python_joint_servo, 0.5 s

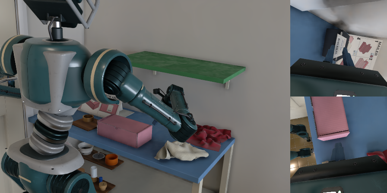R joints 39 38 -43 94 73 -76 -56, 496 -146 128, 12 50 -86, 99 -2 13, 0. L joints -24 60 -1 96 -9 -23 155, 457 538 87, 84 26 -47, 50 -6 86, 26. Torso joints 439. Base. Camera -759 -839 726, 81 49 -31, 53 -85 5
right.servo_j([0.679, 0.667, -0.750, 1.632, 1.269, -1.330, -0.981])
right.gripper.move(0.000)
left.servo_j([-0.415, 1.047, -0.014, 1.683, -0.165, -0.395, 2.704])
left.gripper.move(0.026)
torso.move(0.439)
base.move(0.000, 0.000, 0.000)

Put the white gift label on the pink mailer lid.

right.servo_j([0.677, 0.667, -0.750, 1.630, 1.268, -1.327, -0.984])
left.servo_j([-0.412, 1.044, -0.008, 1.684, -0.146, -0.396, 2.681])
left.gripper.move(0.000)
torso.move(0.440)
